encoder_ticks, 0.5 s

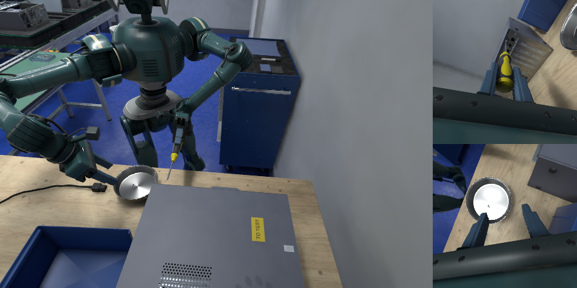R joints 102 80 -97 94 -60 82 -67, 436 -376 1083, 9 50 -86, 98 -18 0, 57. L joints 97 -5 -132 112 -18 -81 -127, 430 -152 1050, 77 -64 1, -11 -14 -98, 24. Torso joints 449. Camera 927 -429 1576, -54 50 -68, 65 76 4
3210,2960,941,3117,1369,2980,1288,57,3156,1989,551,3318,1838,1124,600,24,449

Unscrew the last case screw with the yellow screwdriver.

3210,2961,941,3117,1369,2980,1288,57,3160,1985,552,3298,1838,1146,602,0,449
